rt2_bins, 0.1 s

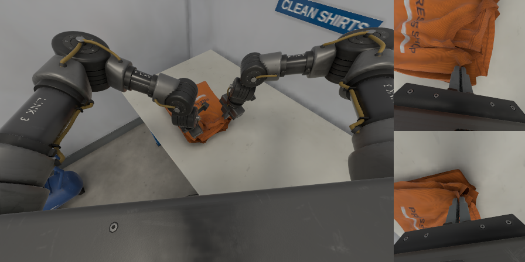R 536 -185 95, 19 10 -98, -87 -45 -21, 4. L 476 -27 98, 36 -16 -92, -86 -45 -26, 3. Base. Head -5 58. Camera 119 -6 645, 53 -5 -85, -9 -100 0

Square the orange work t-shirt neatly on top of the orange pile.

0 127 128 129 128 128 128 255 128 128 129 128 128 128 253 128 128 128 128 128
